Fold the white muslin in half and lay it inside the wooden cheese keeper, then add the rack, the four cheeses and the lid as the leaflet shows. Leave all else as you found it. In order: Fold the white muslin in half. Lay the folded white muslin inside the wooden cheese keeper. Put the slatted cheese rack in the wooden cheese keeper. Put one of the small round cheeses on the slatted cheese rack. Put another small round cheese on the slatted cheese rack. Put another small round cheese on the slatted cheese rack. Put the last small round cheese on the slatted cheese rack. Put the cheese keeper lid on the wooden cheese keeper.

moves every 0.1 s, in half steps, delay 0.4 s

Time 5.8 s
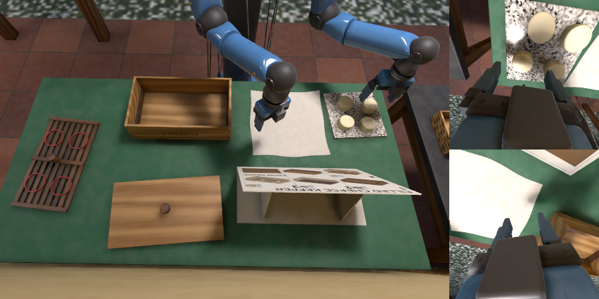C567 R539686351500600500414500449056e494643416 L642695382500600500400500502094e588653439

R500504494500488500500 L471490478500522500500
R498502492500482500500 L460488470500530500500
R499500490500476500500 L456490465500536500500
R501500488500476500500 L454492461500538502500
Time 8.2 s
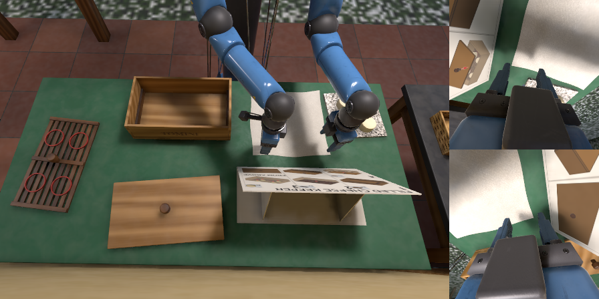C567 R539701338500600500490500400056e498636406 L591701339500600502487498599058e581648417

R500504502500498500500 L500504500500502500500
hold
hold
R500498500 L500498500
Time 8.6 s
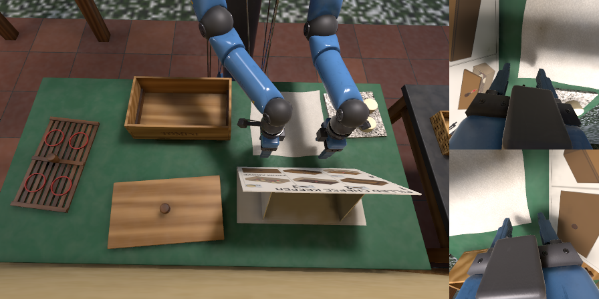C567 R539705338500600500498500400056e498635405 L589705337500600500501500600058e580648416

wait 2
R506516502 L502516506
R512534505500498498500 L503534510
R512536505 L504536508
R508530502 L502530504
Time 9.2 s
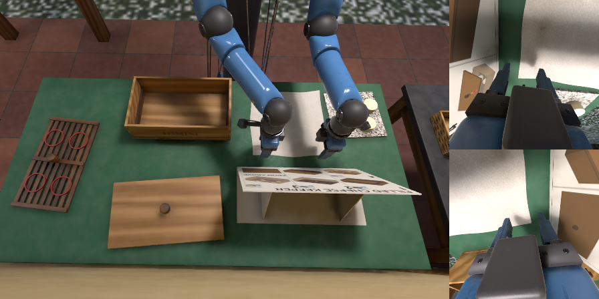C567 R539705338500600500498500400056e498635405 L589705337500600500501500600058e580648416

R504528502 L500528504
R500524502 L500526504
R500514500 L500514502
hold
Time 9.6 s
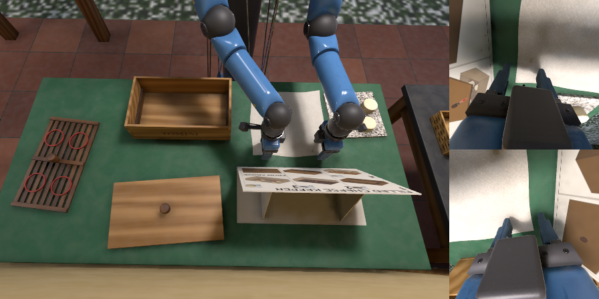C567 R541712338500600500499500400056e500634404 L589712338500600500501500600058e580648417

L500516502500500502500
hold
R500514502498500500489 L500514502498498502488
R500510506 L500510506
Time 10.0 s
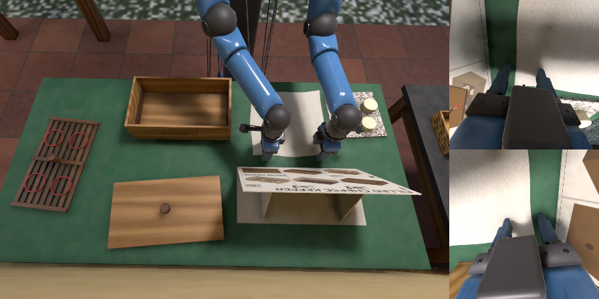C567 R541714338501600500499500400056e501632402 L589714338501600500501500600057e580648417

R499508510498500500478 L499508510500500500477
R499506510 L499506514
R500506506496500500490 L499506514498500502472
R499506510498500500490 L500506506
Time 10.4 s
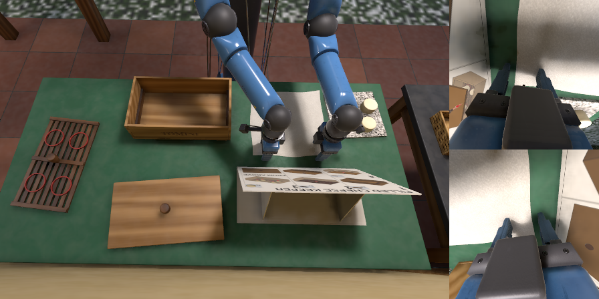C567 R541714339500600501500501400051e500633403 L589714338500600500501500600057e580648417

R500506508498500500490 L500506506498500500490
R499508510500500500490 L500506508500500500490
R500508508500500500491 L500506508500500500493
R499506510500500500493 L499506512500500500494
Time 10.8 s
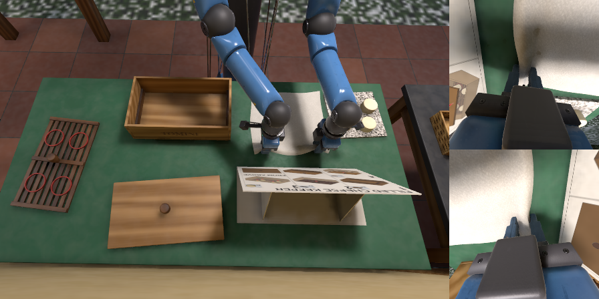C567 R541714342501600500500500400023e499636406 L589714342500600500501500600022e580650421

R499506510500502500495 L499506512500500502495
R499508510500502500495 L499506512500500502495
R497508510500500500495 L499506510502500500495
hold
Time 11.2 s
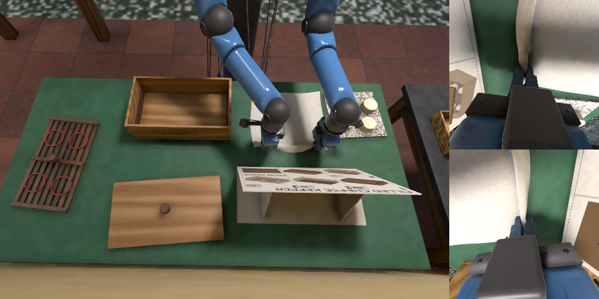C567 R541714343501600500500500400010e498637409 L589714343500600500501500600010e580650423

hold
hold
hold
R499480520 L501478518
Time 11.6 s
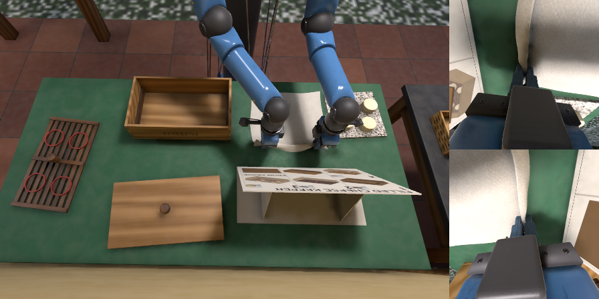C567 R541714344501600499499499400008e497638410 L589714344500600499501501600009e580651424

R498452534 L500452532
R499436548 L501438548
R500440566 L500442564
R500456578 L500454578
R499470584 L501468584
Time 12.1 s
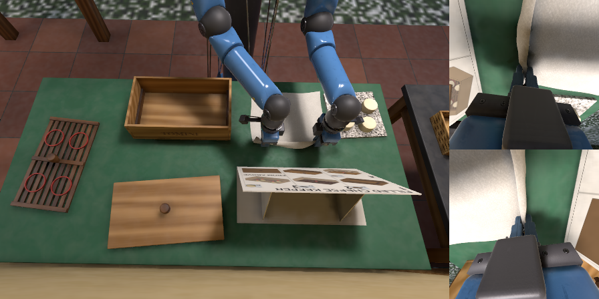C567 R541709347501600499499499400009e496641414 L590709347500600500501500600009e579652427

R499484588 L501484586
R499496590 L501498588
R499510590 L501510590
R501522588 L499522586
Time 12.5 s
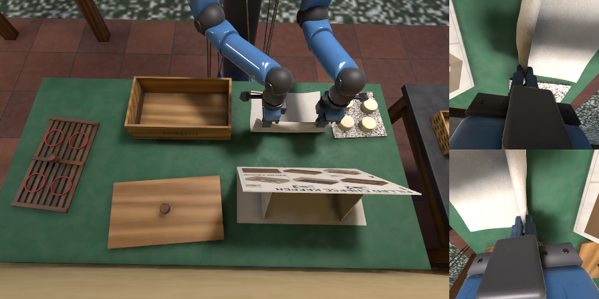C567 R541699363501600499499499400009e491648426 L590699363500600499501501600009e578654442

R500538578 L500538576
R500548564 L500548564
R499550546 L500548544
R499542526502500500534 L501542526500500500533
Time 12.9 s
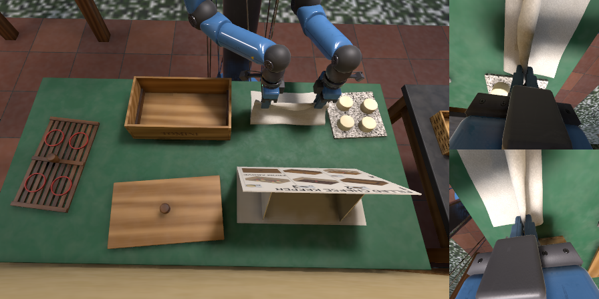C567 R541701383501600499499499400009e484652438 L590701383500600500501500600009e574655460

R499524510 L501526512
R500508504500500500500
hold
R500500500
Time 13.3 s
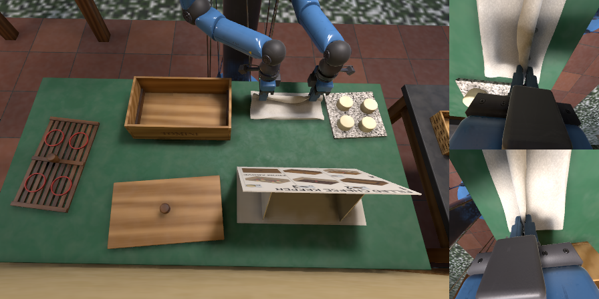C567 R541711393500600500499500400009e480654444 L590711393500600500501500600009e572653471

hold
hold
hold
hold
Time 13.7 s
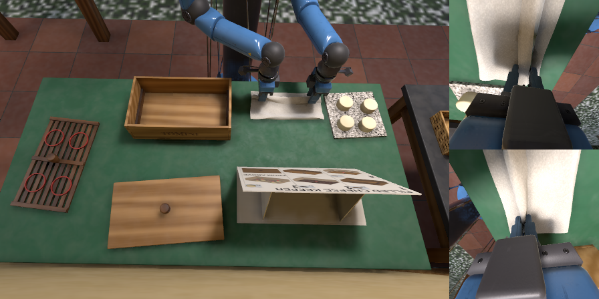C567 R541712394500600500499500400009e479654445 L590712393500600500501500600039e571653471

hold
R500496500 L498496500
R500476494 L498478492
R501458482 L501458482
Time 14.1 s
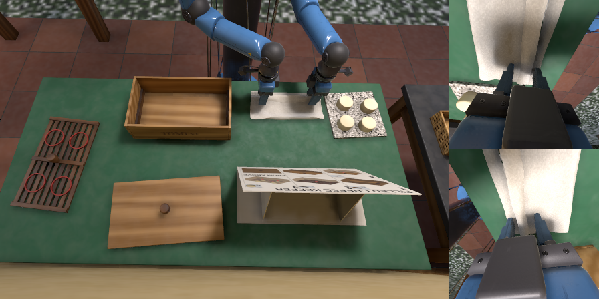C567 R541712394500600500499500400043e479654444 L590712393500600500501500600042e571653471

R500460462 L502458464
R499470444 L499472446
R500484434 L500486432
R500496432 L500496430
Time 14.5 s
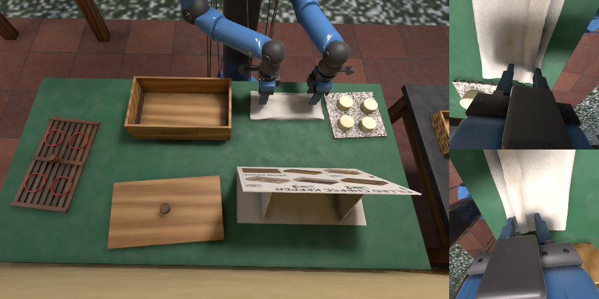C567 R541707392500600500499500400043e480654443 L590707391500600500501500600042e572653469

R499500444 L499500444
R500500460 L500498460
R499498480 L499498480
hold
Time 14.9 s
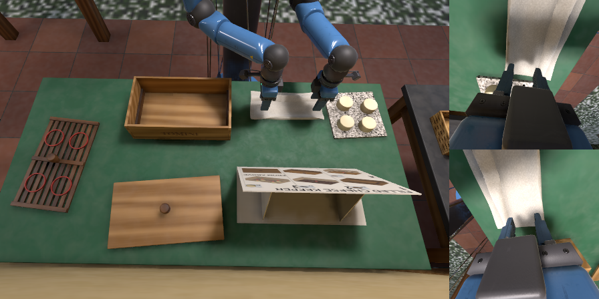C567 R541703378500600500499500400043e486652436 L590703378500600500501500600042e575655456

hold
hold
hold
hold
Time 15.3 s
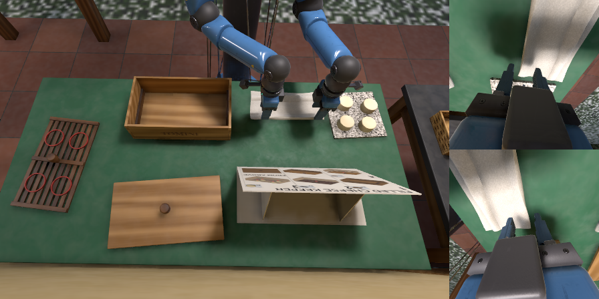C567 R541703373500600500499500400043e488650432 L590703372500600500501500600042e576655451

R500520494 L502520496
R499538490 L502538494
R497540490 L502538494
R498534492 L502532496
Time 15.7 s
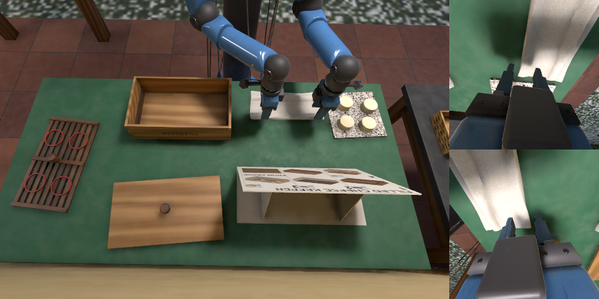C567 R541703373500600500499500400043e488650432 L590703372500600500501500600042e576655451

R500530496 L500530498
R500526500500500500489 L500526500500500500490
R500514504 L500514504
R500508508500500500478 L500508508498500500479
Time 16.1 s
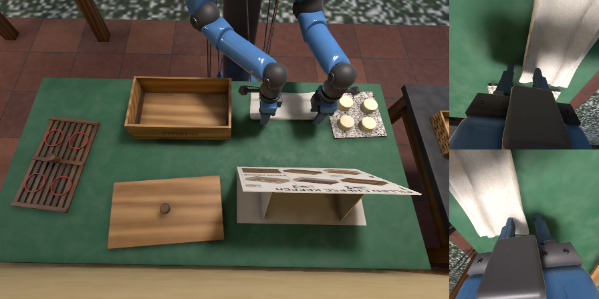C567 R541711371500600500499500400043e488650431 L590711371500600500501500600042e576655450

R500508508 L499508510
R500508504498500500487 L499508510500500500475
R500508506 L502508504
R498510506500500500494 L502508504500500502494
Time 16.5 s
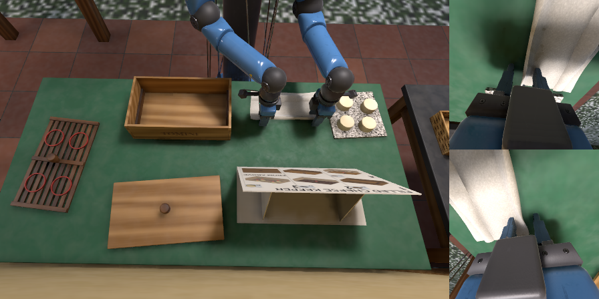C567 R541714372500600501499501400023e488650431 L590714372500600500501500600036e576655451

R497510510500500500494 L500508508500500502494
R497510512 L499508514
R495510512
hold
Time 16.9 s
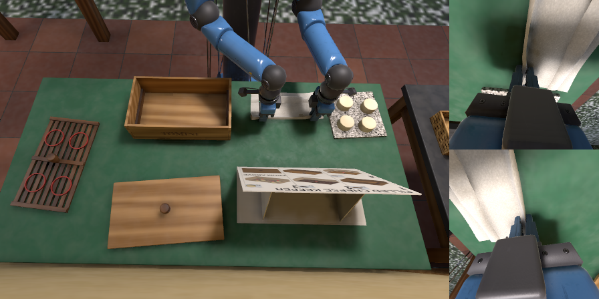C567 R541714373501600500499500400004e487650432 L590714373500600499501501600004e576655452

hold
hold
hold
hold
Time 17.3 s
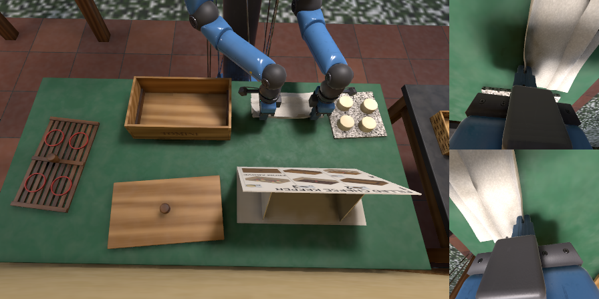C567 R541714373501600499499499400003e487651433 L590714374500600499502501600004e576655453

R496480502496500502500 L500478504496498500500
R494448494488500501500 L500446496488498501500
R497416482482500501500 L501416484482500501495
R497402480478500501500 L501402478478500499500
R499398476476500501500 L501398476478500499500
R499398476476502501500 L501398476478500501500
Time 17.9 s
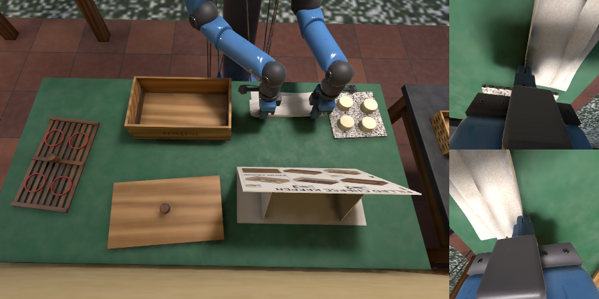C567 R541709373501600494499494400002e486651435 L590708374499600494501506600003e575655456

R499396476478502501500 L501396474476500501500
R499396476478500503500 L501396476476500501500
R497396476476500503500 L499394476476500499500
R491398477474500501500 L493396476476500499500
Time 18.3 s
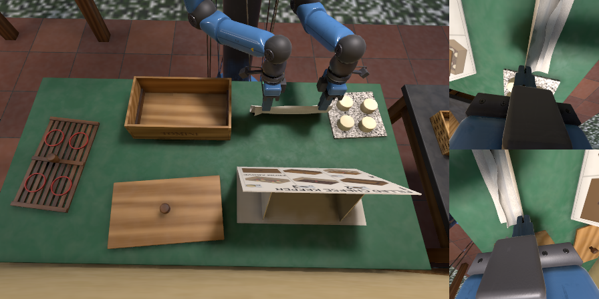C567 R541686368501597477499477403002e486652436 L590686369499597478501522597002e575655456

R471404478474500501500 L473404478474500501500
R449416481478500501500 L451414479476500501500
R425442488486502501500 L427438486486500499500
R406468493 L408464491
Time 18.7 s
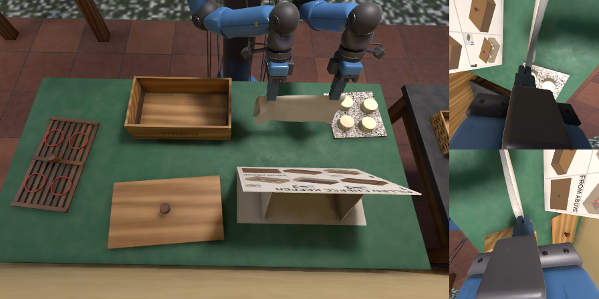C567 R540663363501591459499459409002e489650434 L590664363499592460501540592002e576655451

R398488496 L400484494
R394498500 L396496498
R394502502 L396502498
R396502502 L396504500
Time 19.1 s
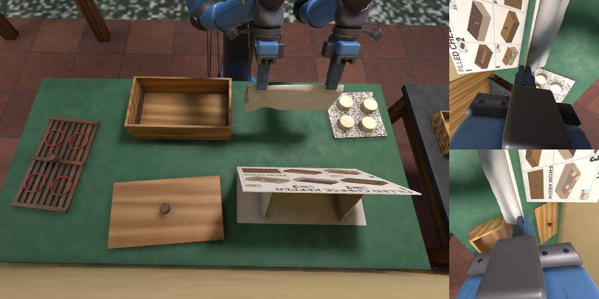C567 R525650360500586450499450414002e485652435 L575650360499587450501550587002e576655447

R396504500 L396502500
R394504500500502502500 L396502500
R394502500 L396502498500502500500
R396502500 L396502498
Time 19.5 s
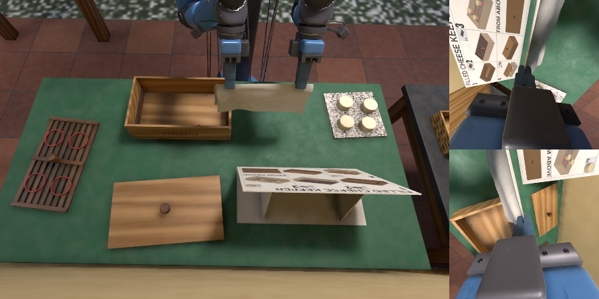C567 R502650360501586450499450414002e475654441 L552650360499587450501550587002e573655443

R396502502 L396504500
R394502502500502502500 L396504500
R394502502 L396502500
R396502500 L398502500
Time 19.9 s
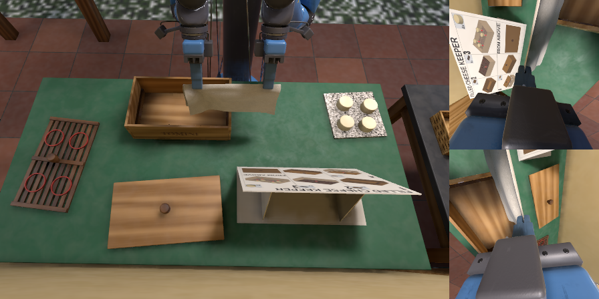C567 R479651360500587450499450413002e469655447 L529650360499587450502550587002e565653437

R402502501 L404502501
R414502501 L414502499
R432502500 L434500498
R452500499500502502500 L454500499
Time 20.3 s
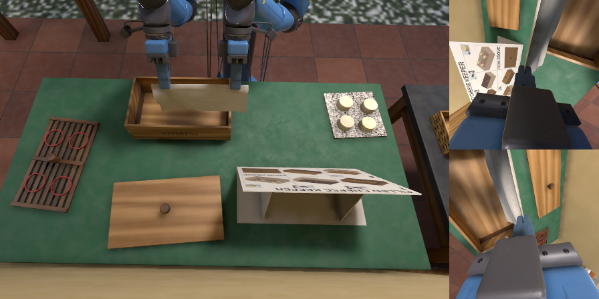C567 R456651361500586450498450414002e467655447 L506651360499587450502550587002e553650431

R476500501 L476500501
hold
R500498500
L502500502500500500500
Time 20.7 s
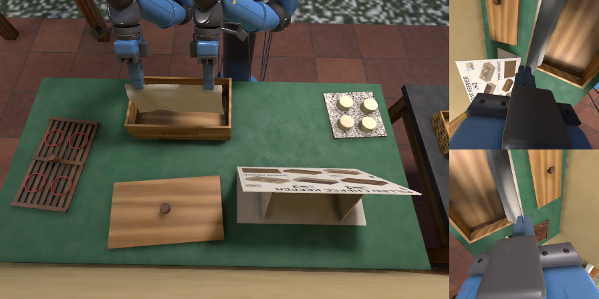C567 R441652361500586450498450414002e464655445 L490651360499587450502550587002e544646428

hold
L502502500
hold
hold
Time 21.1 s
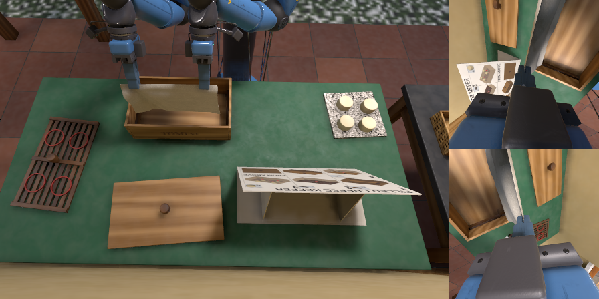C567 R440651361500586450498450414002e464654444 L489651360498587450502550587002e544646428

R502528498508500500500 L504528498508500498500
R502556496516500501500 L504556496516498499500
R502572494522500501500 L504574496522498499500
R504580494524498501500 L504582496524498499500
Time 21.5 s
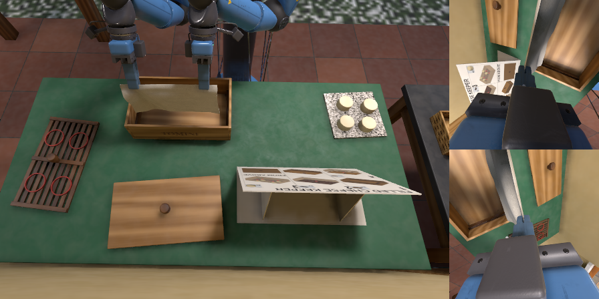C567 R440652361500586450498450414002e464654444 L489651360498587450502550587002e544646428

R504584496526498499500 L506584498526498499500
R504580500526500499500 L506582504526498499500
R503572514522500501500 L503574516522500499500
R500562528520500501500 L502566530520500499500
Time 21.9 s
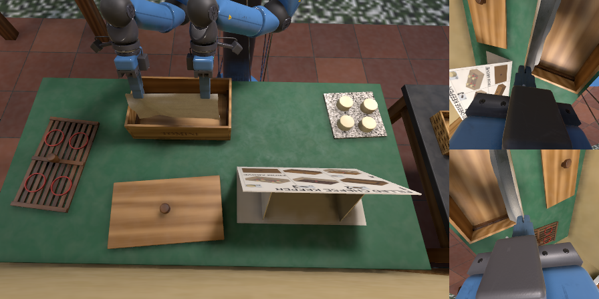C567 R440666360500593463499463407002e465654444 L490666359499593463501537593002e546646427

R502554540518500501500 L504556540520500499500
R501550546516500501500 L501550546518500499500
R501548548516500501500 L501550550516500499500
R499548548518500501500 L501550548516500499500
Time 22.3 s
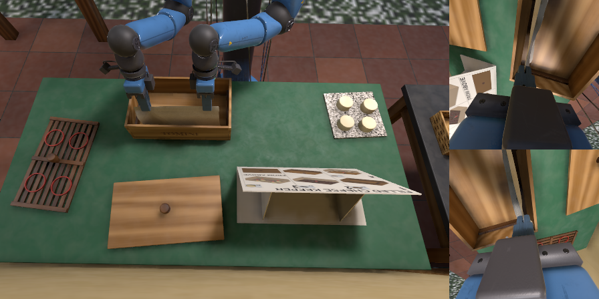C567 R441683362501598480499480402002e465655444 L490682362499598480501520598002e548647426

R499548548518500501500 L501550546518500501500
R499548546516500501500 L501550548518500501500
R499548546516500501500 L501548548518500499500
R499546546516500501500 L501546546516500499500
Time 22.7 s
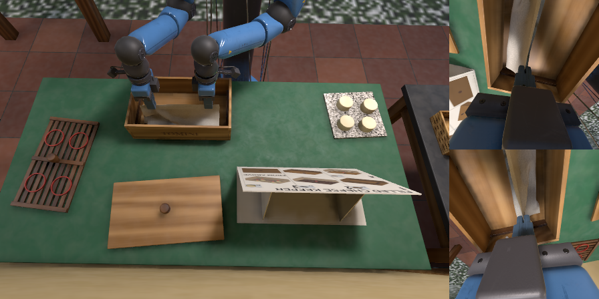C567 R441694373500600493499493400002e467655450 L490693373500600492501508600002e550648429

R500538540514500501500 L502540540514500501500
R500528530510500501520 L502530532512500501520
R501516516 L501516518
R500506504502500500500
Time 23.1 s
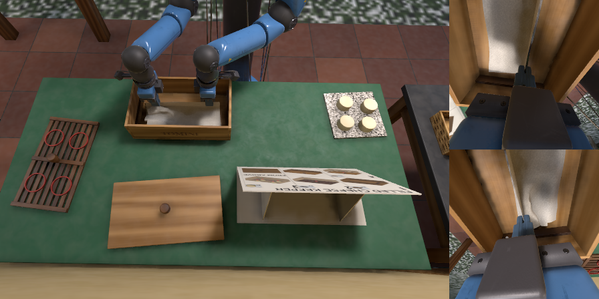C567 R441704383500600505499505400002e469655454 L490703383500600505501495600002e552649431

hold
hold
hold
hold
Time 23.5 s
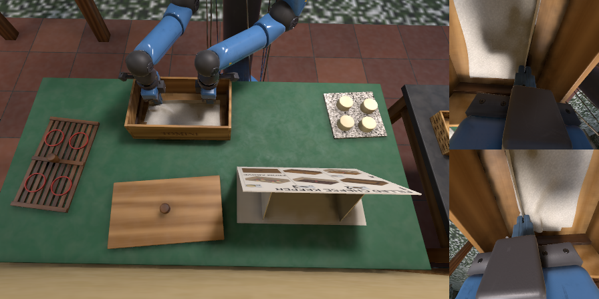C567 R441708387500599510499510401002e469655456 L491708387500599510501490599014e553650432

hold
hold
hold
R500482496490500499500 L500484496490500499500
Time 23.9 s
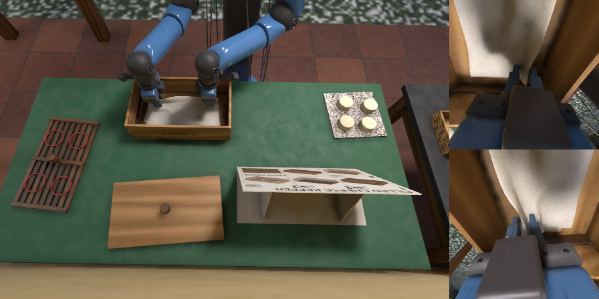C567 R441708387500599510499510401022e469655455 L491708387500599510501490599022e553650432

R500466492478500501500 L501466490478500499500
R500454492474504501500 L503452490474496501500
R501450490478510499500 L509444490476492501500
R501454482488522497500 L531436490486484503500
R501464476498532496505 L557436489494478506500
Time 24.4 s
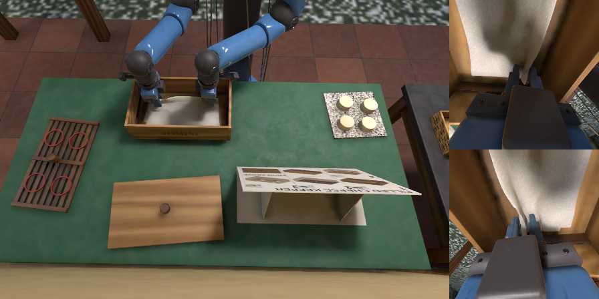C567 R441706386501600505499505400022e470655458 L490705386500600505501495600022e554650434

R504472466502536494500 L581446488498476506500
R506476460504536494511 L595458489498476506507
R506478458504536494500 L605468490498476506500
R504480458502536494517 L607476492498478504515
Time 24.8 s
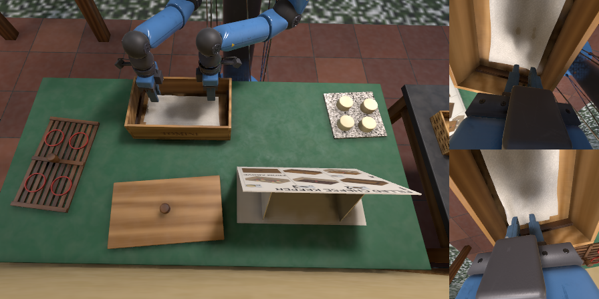C567 R441696383501600492487492401022e471655459 L495692384498600490492510599022e559652438

R504484458500534496500 L609486494498478502500
R504488460500536496505 L611494492498476500511
R504490460498536498500 L611500492498474498500
R504490460498536498505 L611504492498476498508
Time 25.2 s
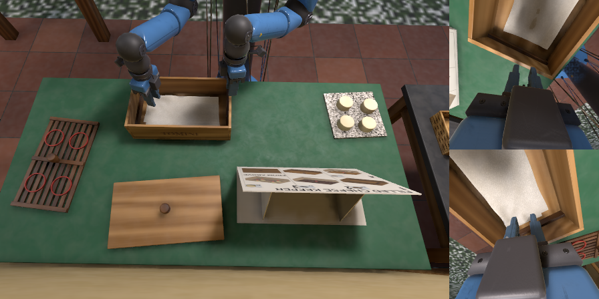C567 R442691374503600494460496408039e467655449 L516683382495599488474511596028e571655445

R504490460500536498500 L611504492500476498500
R506490462500536498506 L611502492502474498508
R506490462500536498500 L612500494502474498500
R504492460500536498500 L610500494500476496506
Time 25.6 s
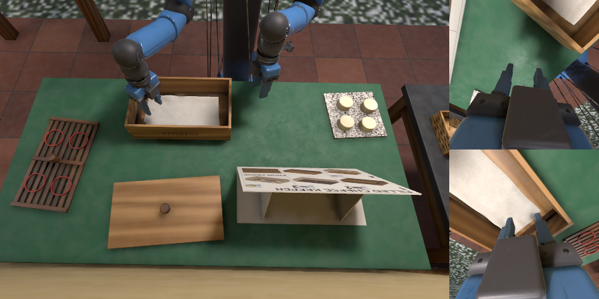C567 R443688365504600493437497423049e464654441 L540682380497599485457512589052e578655455

R504494460500536496500 L610500494500476496500
R504494460500536496500 L610498494502476498500
R504498458498534496500 L612500494500476498500
R504502458498534496500 L613504492498476496500
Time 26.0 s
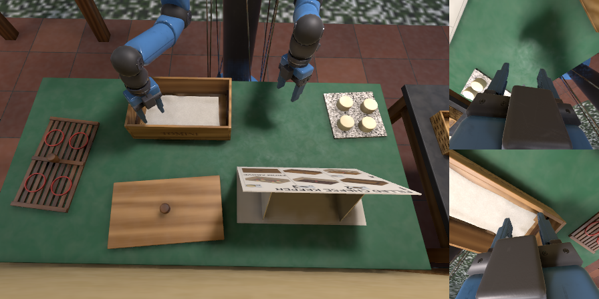C567 R444686357503600492418498443055e463653434 L564682378499599486441511580068e577655460

R504504458496536496500 L611506492498476496500
R504504458494536496500 L610506494498476498500
R504506460494534498500 L607508494498478498500
R504506464496530498500 L599508493498480498500
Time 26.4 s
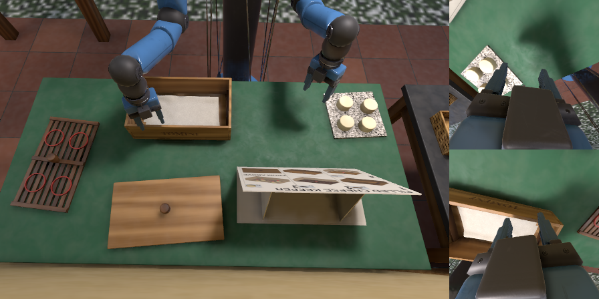C567 R445686348504600491405501468055e461651426 L588682377503599486428512568068e575655458

R504506472496524498500 L578506496498482498500
R501504478496518500500 L558504497498488498500
R501502490498510500500 L532502498500494498500
R500498498
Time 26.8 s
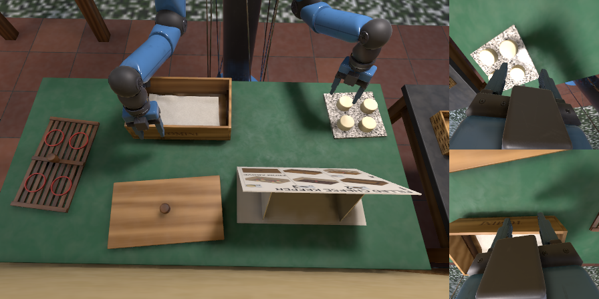C567 R446687339503599487400503494055e461649421 L611683375506599485417513555068e577655450

hold
hold
hold
B503493495
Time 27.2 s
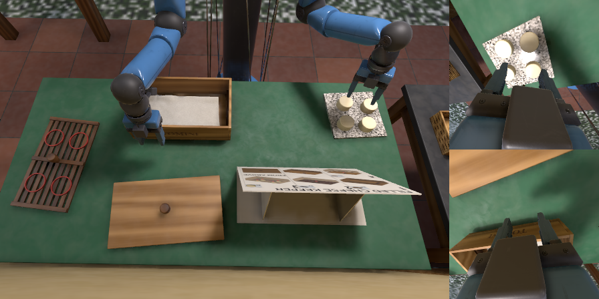C567 R446688335503599485400503505055e461648420 L622684375508599485414514548068e579655447

R500500500 B507481486
B511468477
B514458470
B517449463
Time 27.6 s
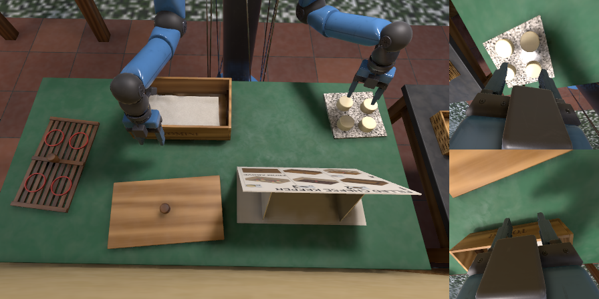C567 R446688335503599485400503505055e460648420 L622684375508599485414514548068e577655447

B518444460
B519443459
B518445460
B516451463
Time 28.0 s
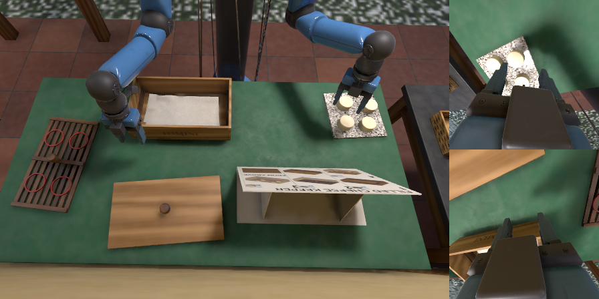C567 R421688336501599485401503513055e438648420 L599684362507599485418514555068e557655437

B513459469
B511469477
B507482487
hold
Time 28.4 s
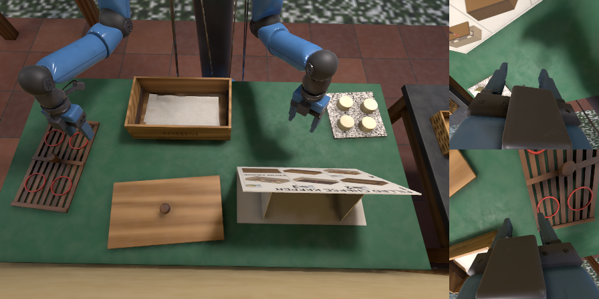C567 R379688343500599485403504525055e408648424 L559684347505599484425515565068e528655426

hold
hold
hold
hold
